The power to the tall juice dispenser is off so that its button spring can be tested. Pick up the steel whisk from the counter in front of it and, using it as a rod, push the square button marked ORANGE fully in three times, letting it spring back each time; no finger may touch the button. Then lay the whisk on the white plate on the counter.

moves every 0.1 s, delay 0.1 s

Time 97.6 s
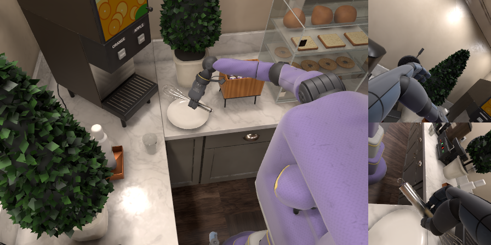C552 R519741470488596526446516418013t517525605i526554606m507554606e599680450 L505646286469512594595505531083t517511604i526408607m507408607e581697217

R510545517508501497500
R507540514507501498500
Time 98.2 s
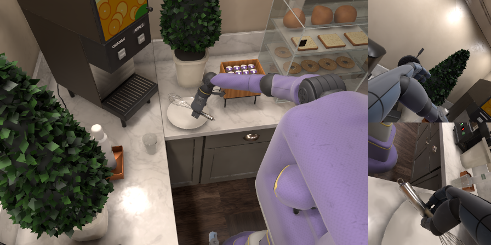C552 R523767479494592539445529421013t517525605i526554606m507554606e591689444 L505646286469512594595505531083t517511604i526408607m507408607e581697217

R501511499
R501505499501500500500
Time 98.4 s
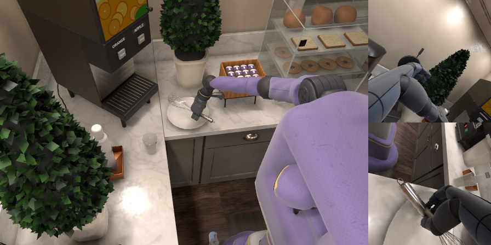C552 R523770479494592540445530422013t517525605i526554606m507554606e588690442 L505646286469512594595504531083t517511604i526408607m507408607e581697217

hold
hold
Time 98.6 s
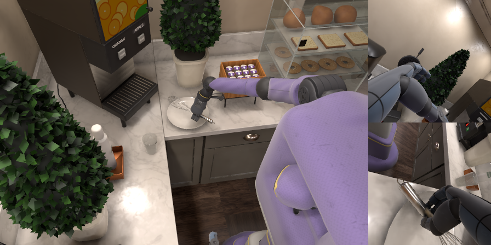C552 R523771479494591540445530422013t517525605i526554606m507554606e587691441 L505646286469512594595505531083t517511604i526408607m507408607e581697217

hold
hold
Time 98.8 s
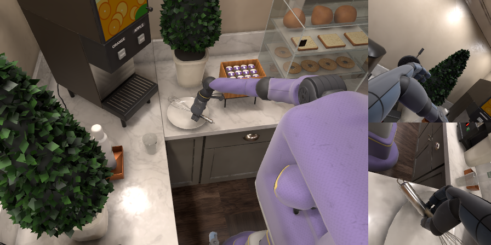C552 R523771479494591540445531422013t517525605i526554606m507554606e587691441 L505646286469512594595505531083t517511604i526408607m507408607e581697217

hold
R501497500
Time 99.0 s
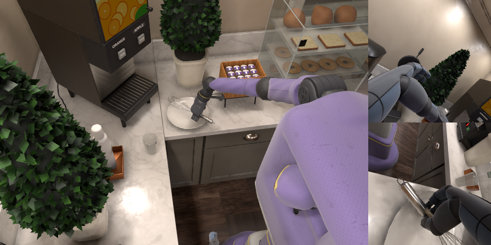C552 R523771479494591540445531422013t517525605i526554606m507554606e587691441 L505646286469512594595505531083t517511604i526408607m507408607e581697217

hold
hold
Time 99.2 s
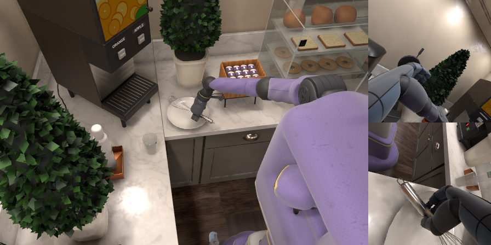C552 R523771480494591540445531422013t517525605i526554606m507554606e587691441 L505646286469512594595504531083t517511604i526408607m507408607e581697217

R501498500
hold
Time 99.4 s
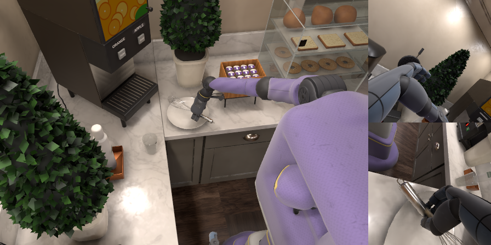C552 R523771480494591540445530422013t517525605i526554606m507554606e587691441 L505646286469512594595505531083t517511604i526408607m507408607e581697217

hold
R501500499
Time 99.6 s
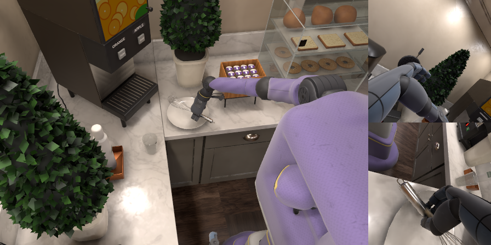C552 R523771480494591540445530422013t517525605i526554606m507554606e586691441 L505646286469512594595505531083t517511604i526408607m507408607e581697217

R501502499
R501503498
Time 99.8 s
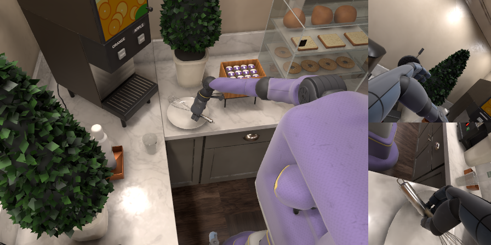C552 R523772480494591540445530422013t517525605i526554606m507554606e586691441 L505646286469512594595505531083t517511604i526408607m507408607e581697217

R501502499
R501502499
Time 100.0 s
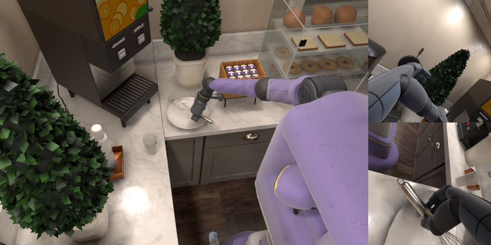C552 R523773480494591540445530422013t517525605i526554606m507554606e585691441 L505646286469512594595505531083t517511604i526408607m507408607e581697217

R501502499
R501502499
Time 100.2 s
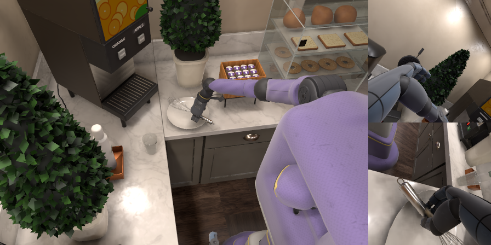C552 R523774480494591540445530422013t517525605i526554606m507554606e585691440 L505646286469512594595505531083t517511604i526408607m507408607e581697217

R501502499
R501502499
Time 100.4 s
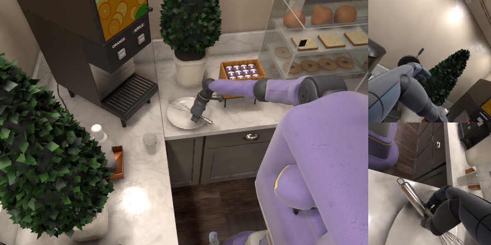C552 R523774480494591540445530422013t517525605i526554606m507554606e584692440 L505646286469512594595505531083t517511604i526408607m507408607e581697217

R501501499
R501501499
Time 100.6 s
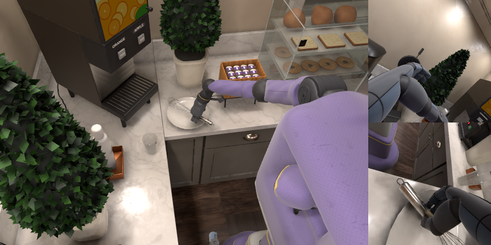C552 R523775480494591540445531422013t517525605i526554606m507554606e583692439 L505646286469512594595505531083t517511604i526408607m507408607e581697217

R501502499
R501498499
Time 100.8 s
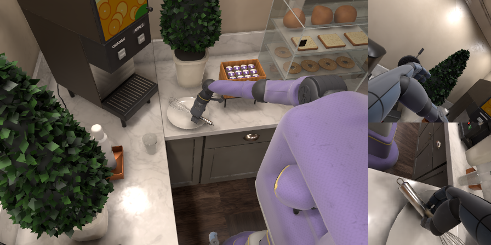C552 R523775480494591540445530422013t517525605i526553606m507553606e582692439 L505646286469512594595505531083t517511604i526408607m507408607e581697217

hold
hold
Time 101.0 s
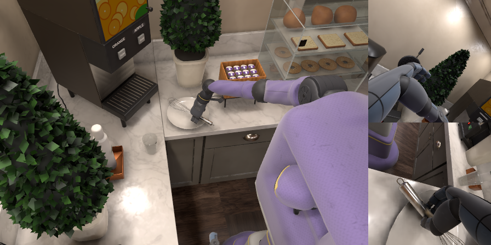C552 R523775480494591540445531422013t517525605i526553606m507553606e582692439 L505646286469512594595504531083t517511604i526408607m507408607e581697217

hold
hold
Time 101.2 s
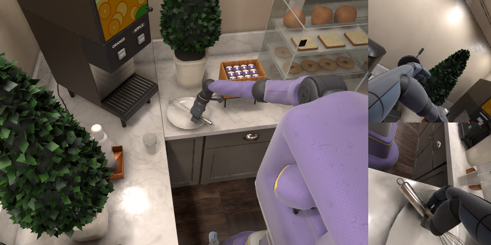C552 R523775480494591540445531422013t517525605i526553606m507553606e582692439 L505646286469512594595504531083t517511604i526408607m507408607e581697217

hold
R502498499t500515496i500490496m500494498
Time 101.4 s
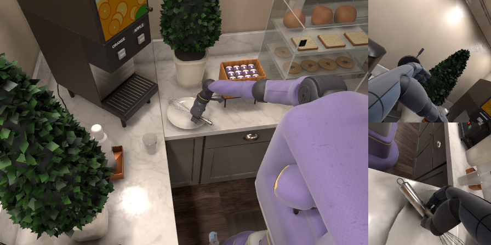C552 R523775480494591540445531422013t517525605i526553606m507553606e582692439 L505646286469512594595505531083t517511604i526408607m507408607e581697217

Rt499500500i500501500m500501500
Rt500498500i500502500m500502500
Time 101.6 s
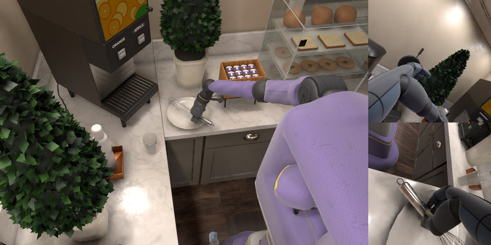C552 R523775480494591540445531422014t517524605i526554606m507554606e583692439 L505646286469512594595505531083t517511604i526408607m507408607e581697217

Rt500496500i500504500m500504500
Rt500490500i500510500m500510500
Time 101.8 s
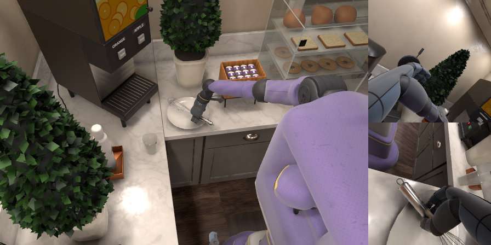C552 R523775480494591540445531422017t517523605i526556606m507556606e583692439 L505646286469512594595505531083t517511604i526408607m507408607e581697217

Rt500488500i500513500m500513500
Rt500492500i500509500m500509500
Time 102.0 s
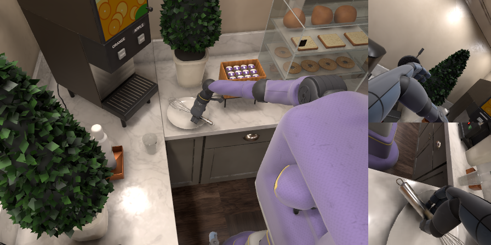C552 R523775480494591540445531422027t517518606i526560606m507560606e583692439 L505646286469512594595505531083t517511604i526408607m507408607e581697217

Rt500497500
hold
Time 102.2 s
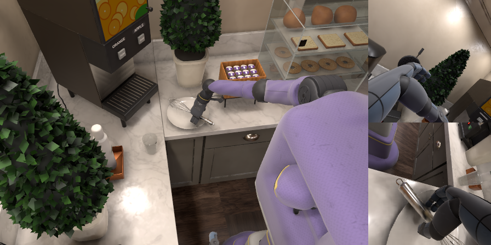C552 R523775480494591540445531422039t517512606i526567606m507567606e583692439 L505646286469512594595505531083t517511604i526408607m507408607e581697217

hold
R501496499
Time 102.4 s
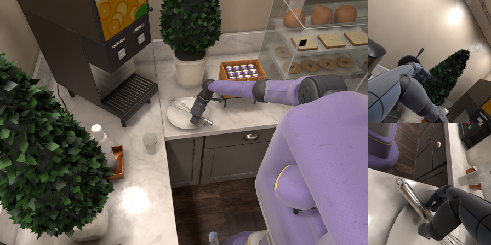C552 R523775480494591540445531422039t517513606i526567606m507567606e583692439 L505646286469512594595505531083t517511604i526408607m507408607e581697217

R501492497
R502486494
